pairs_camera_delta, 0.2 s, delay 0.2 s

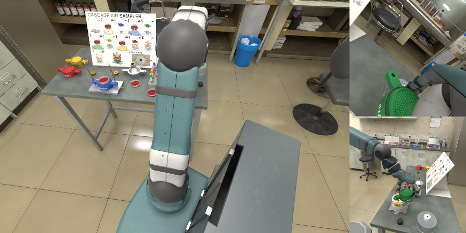R 91 -303 820, -1 61 79, 22 -77 60, 73, tips 15 2 125, 21 92 128, 4 89 125. Base. Head -60 52. Camera 1422, 0 -62 -79

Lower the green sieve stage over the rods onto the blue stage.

position x=-104 y=-26 z=+2 rotation rx=+0.1 ry=-6.1 rz=-6.7 grip=-15 thumb thumb_x=+4 thumb_y=+42 thumb_z=-6 index index_x=-3 index_y=-16 index_z=+1 middle middle_x=+1 middle_y=-15 middle_z=-2 | base forward=+0 left=+0 turn_left=+0.0
